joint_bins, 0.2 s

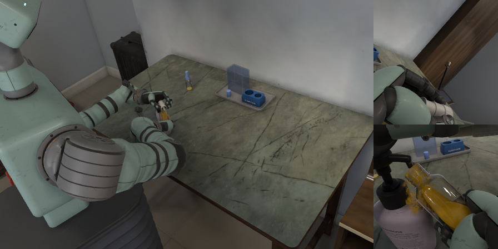R joints 55 -9 -85 59 158 64 -43, 425 233 56, 20 73 -65, 91 -39 -16, 0, tips -6 14 97, 17 29 65, 5 24 60. L joints 10 16 12 82 133 -95 30, 423 192 180, -28 -96 0, -96 28 0, 14, tips 14 -25 104, 17 -51 104, 3 -53 105. Torso joints 304. Base. Camera -11 -693 887, 39 66 -64, 79 -60 -14

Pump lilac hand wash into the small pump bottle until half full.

128 130 124 125 120 120 129 6 128 128 128 128 128 128 128 128 128 128 128 128 128 128 128 128 2 128 128 128 128 128 128 128 128 128 128 128 128 128
